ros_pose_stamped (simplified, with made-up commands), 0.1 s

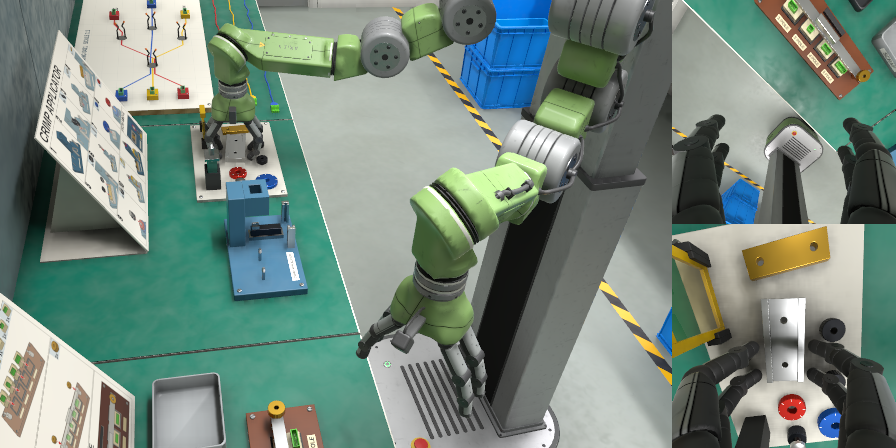R 506 -344 825, -1 -5 -100, -98 18 0, 54, tips 18 -35 146, 18 35 146, -18 35 146, -18 -35 146. L 386 461 997, -1 0 -100, 65 -76 0, 126, tips 18 74 147, 18 -74 147, -18 -74 147, -18 74 147. Base. Camera 682 970 1681, -24 -74 -62, -96 26 7
right_pose: {position: {x: 0.5055, y: -0.3443, z: 0.8251}, orientation: {x: 0.640, y: -0.768, z: 0.015, w: 0.019}}
right_gripper: {position: 0.0538}
right_thumb: {thumb_x: 0.0182, thumb_y: -0.0348, thumb_z: 0.1464}
right_index: {index_x: 0.0184, index_y: 0.0349, index_z: 0.1464}
right_middle: {middle_x: -0.0184, middle_y: 0.0347, middle_z: 0.1463}
right_ring: {ring_x: -0.0184, ring_y: -0.0348, ring_z: 0.1463}
left_pose: {position: {x: 0.3862, y: 0.4608, z: 0.9974}, orientation: {x: -0.938, y: -0.346, z: 0.003, w: 0.000}}
left_gripper: {position: 0.1261}
left_thumb: {thumb_x: 0.0184, thumb_y: 0.0740, thumb_z: 0.1466}
left_index: {index_x: 0.0184, index_y: -0.0741, index_z: 0.1465}
left_middle: {middle_x: -0.0184, middle_y: -0.0741, middle_z: 0.1465}
left_ring: {ring_x: -0.0184, ring_y: 0.0741, ring_z: 0.1465}
base: {forward: 0.0000, left: 0.0000, turn_left: 0.000}

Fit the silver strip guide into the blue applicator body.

right_pose: {position: {x: 0.5050, y: -0.3441, z: 0.8227}, orientation: {x: 0.640, y: -0.768, z: 0.016, w: 0.018}}
right_gripper: {position: 0.0541}
right_thumb: {thumb_x: 0.0181, thumb_y: -0.0351, thumb_z: 0.1464}
right_index: {index_x: 0.0184, index_y: 0.0353, index_z: 0.1466}
right_middle: {middle_x: -0.0184, middle_y: 0.0354, middle_z: 0.1465}
right_ring: {ring_x: -0.0184, ring_y: -0.0354, ring_z: 0.1465}
base: {forward: 0.0000, left: 0.0001, turn_left: 0.000}
